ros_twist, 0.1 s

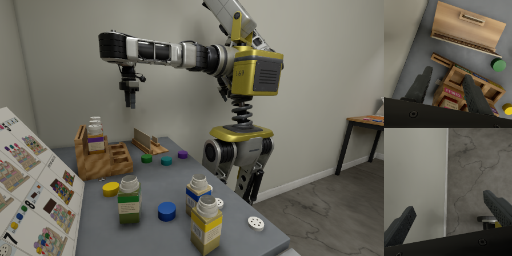R 254 -164 252, 12 -64 -76, -98 -19 0, 110. L 315 441 223, 0 0 -100, -97 -25 0, 50. Base. Camera -609 572 344, 86 -45 -25, -46 -89 4

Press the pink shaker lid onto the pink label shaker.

right_twist: {linear: {x: 0.000, y: 0.000, z: 0.000}, angular: {x: 0.00, y: 0.00, z: 0.00}}
right_gripper: {position: 0.110}
left_twist: {linear: {x: -0.070, y: 0.095, z: 0.120}, angular: {x: 0.07, y: -0.04, z: -0.01}}
left_gripper: {position: 0.066}
cmd_vel: {linear: {x: 0.000, y: 0.000}, angular: {z: 0.00}}
